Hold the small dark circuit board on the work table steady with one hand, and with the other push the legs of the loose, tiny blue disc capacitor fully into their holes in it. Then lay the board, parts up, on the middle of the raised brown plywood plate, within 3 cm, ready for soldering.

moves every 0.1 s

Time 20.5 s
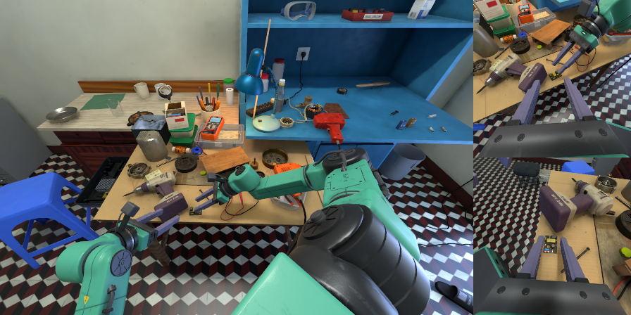C543 R462653348423564498497500600034e561575319 L449630325531560574592500462050e447613211

hold
hold
R500499498
R500499497
hold
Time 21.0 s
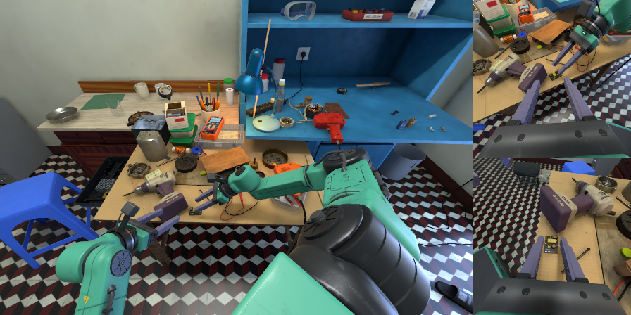C543 R462653347423564498497500600034e562575318 L449630325531560574592500462050e447613211

hold
hold
R495504499500499500500
R491508499
R491510500501499500500
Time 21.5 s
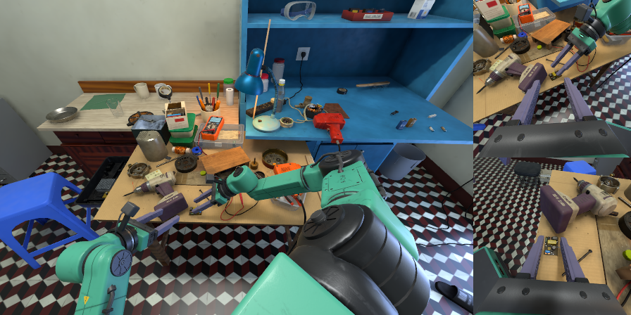C543 R460655347423564497496500600034e559577319 L449630325530560574592500462050e447613211

R494511499
R497508498
R499505499500500500500
hold
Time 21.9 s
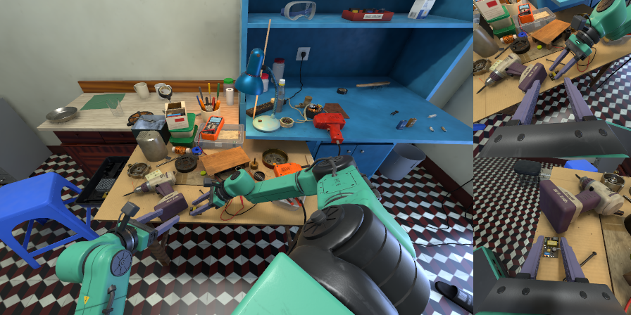C543 R458659347423564497496500600034e557581318 L449630325531560574592500462050e447613211

hold
R500499499
R500499499500500500466
hold
hold
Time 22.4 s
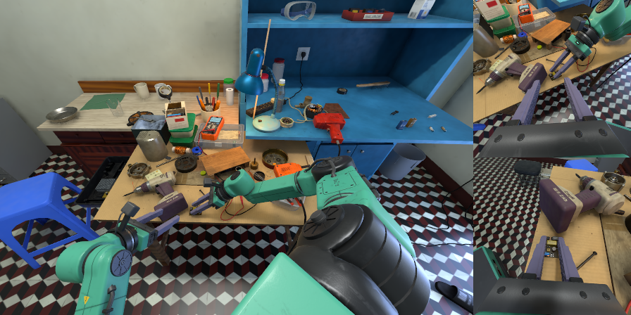C543 R458659347423564497495500600020e557581318 L449630325531560574592500462050e447613211

hold
hold
hold
R502490499500501500500
R505479501500502500500
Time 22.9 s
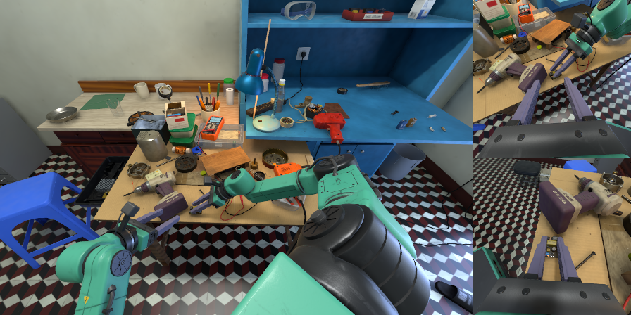C543 R458658347423564497496500600020e558580318 L449630325531560574592500462050e447613211

R509470507500504500500
R511465514500505500500
R512464524500507500500
R513465532500509500500
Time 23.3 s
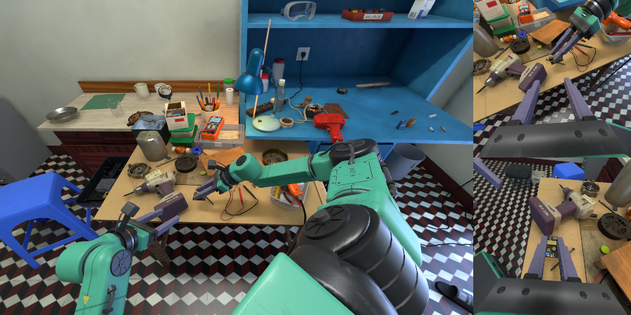C543 R463642356424565505506500600020e563570319 L449630325531560574592500462050e447613211

R515470539500511500500
R517477543500511500500
R518485546500511501500
R519492547501511500500
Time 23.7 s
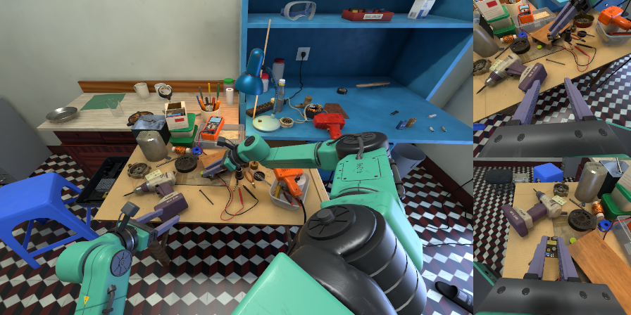C543 R471634375425564517522501597020e565565320 L449630325531560574592500462050e447613211

R519499548501511500500
R519503548501511500500e486507507
R519506548501511500500e482510507
R519508547501511500500
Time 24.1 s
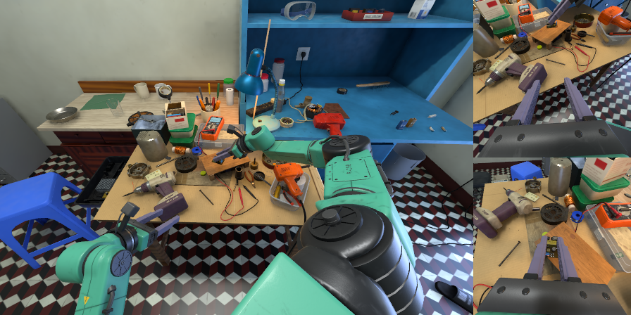C543 R478635394428564527536500593020e559569322 L449630325530560574592500462050e447613211

R519513544500511500500
R516516539500510499500
R510516524501507499500
R504515509501504499500
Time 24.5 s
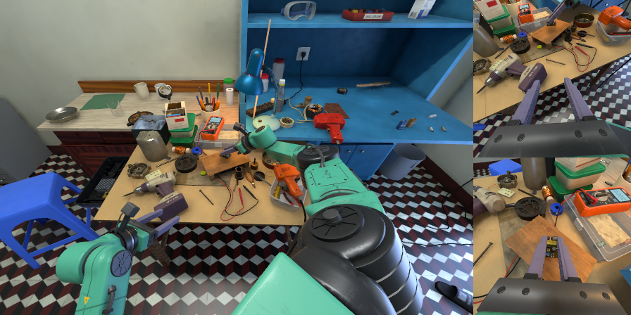C543 R485642410432564536547501588020e547577323 L449630325530560574592500462050e447613210

R501509501
hold
hold
hold
R500502498
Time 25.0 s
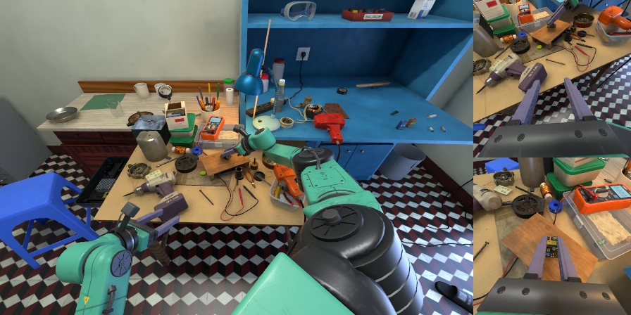C543 R485644411433564537549500587020e545579323 L449630325531560574592500462050e447613210

R500506498
R500507498
R499506497
R500505498
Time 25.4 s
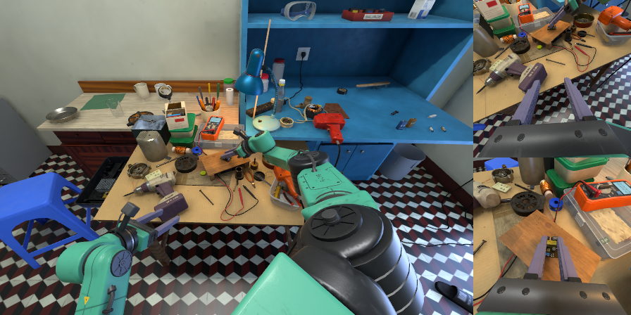C543 R485648411433564537549500587020e543581323 L449630325531560574592500462050e447613210

R500503498
hold
hold
R500501498500500500514
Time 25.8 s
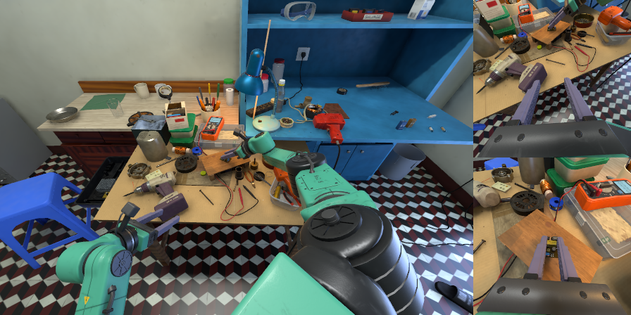C543 R485648411433564537549500587020e542582323 L449630325531560574592500462050e447613211

hold
hold
hold
R501497498
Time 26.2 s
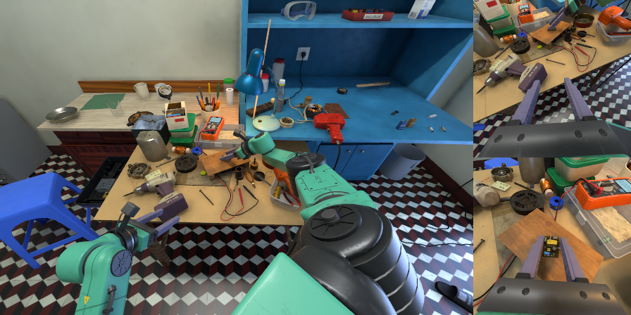C543 R485649411433564537549500587034e542582322 L449630325531560574592500462050e447613210

R502490497
R505483496501500500508
R514474491
R524466485500500500512
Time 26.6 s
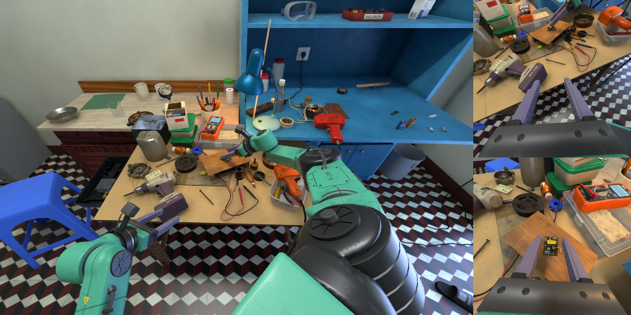C543 R488643409433564538549499587042e552577322 L449630325531560574592500462050e447613210

R531463481
R532463479499500501506
R527469482
R520477486500499500500
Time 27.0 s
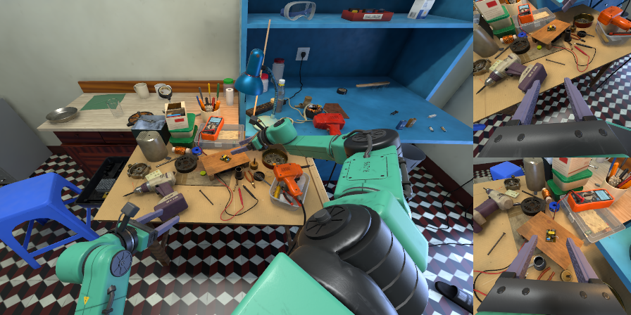C543 R499629403434564538550500587060e569561318 L449630325531560574592500462050e447613211

R510487493
R503495497
hold
hold
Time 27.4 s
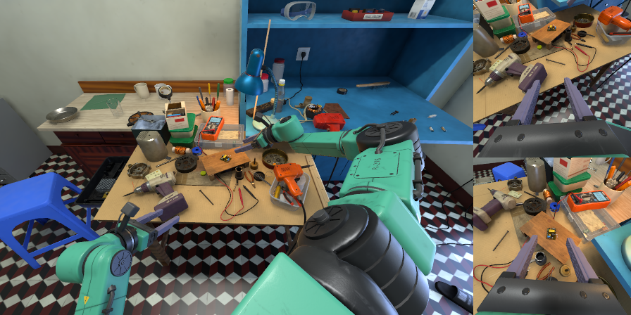C543 R503625400433564538549500587060e571557316 L449630325531560574592500462050e447613211

hold
hold
hold
hold
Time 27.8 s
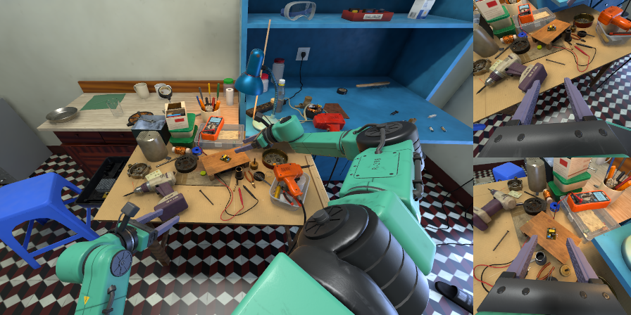C543 R503625400433564538549500587060e571557316 L449630325531560574592500462050e447613211

hold
hold
hold
hold
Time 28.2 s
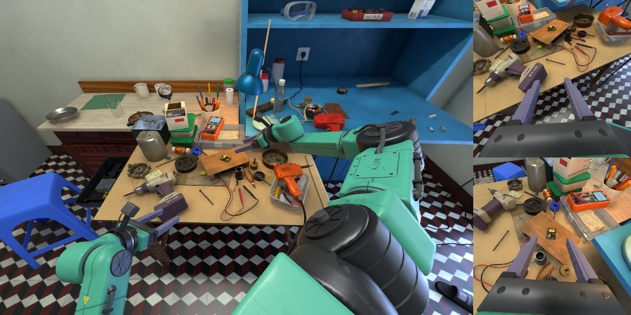C543 R503625400433564538549500587060e571557316 L449630325531560574592500462050e447613211

done
